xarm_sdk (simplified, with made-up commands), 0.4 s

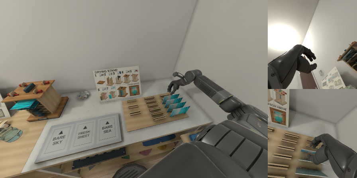R 385 -561 161, -6 34 -94, 86 -46 -22, 30, tips 15 25 124, 23 69 126, 6 69 125, -10 40 66, -22 40 59. L 436 532 205, 98 18 0, -3 15 -99, 13, tips 15 -33 124, 24 -61 126, 6 -61 125, -10 -40 66, -22 -39 60. Base. Head -29 42. Camera 63 -41 671, 65 -36 -67, -48 -88 0
right.set_servo_cartesian([384.9, -560.9, 161.0, -166.8, -15.2, 58.4])
right.set_gripper_position(263)
right.move_thumb(15.3, 24.6, 124.2)
right.move_index(23.5, 69.2, 125.6)
right.move_middle(6.2, 69.4, 125.0)
right.move_ring(-10.1, 39.9, 66.4)
right.move_little(-21.7, 39.5, 59.2)
left.set_servo_cartesian([436.1, 531.8, 205.1, -89.9, 9.0, -79.4])
left.set_gripper_position(116)
left.move_thumb(15.1, -32.7, 124.4)
left.move_index(23.6, -60.7, 125.5)
left.move_middle(6.3, -61.0, 125.1)
left.move_ring(-9.7, -40.1, 66.0)
left.move_little(-21.6, -39.1, 59.7)
base.move(0.0, 0.0, 0.0)
head.move(-28.6, 41.8)

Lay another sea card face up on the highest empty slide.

right.set_servo_cartesian([369.6, -628.0, 151.1, -176.8, -4.8, 70.6])
right.move_thumb(15.4, 24.5, 124.2)
right.move_index(23.5, 69.3, 125.6)
right.move_middle(6.1, 69.5, 125.0)
right.move_ring(-10.1, 39.9, 66.3)
right.move_little(-21.2, 39.6, 59.0)
left.set_servo_cartesian([436.1, 531.7, 205.1, -90.0, 8.9, -79.4])
left.set_gripper_position(113)
left.move_thumb(15.2, -32.3, 124.4)
left.move_index(23.4, -61.4, 125.6)
left.move_middle(6.3, -60.8, 125.4)
left.move_ring(-9.8, -40.1, 65.8)
left.move_little(-21.4, -39.1, 59.7)
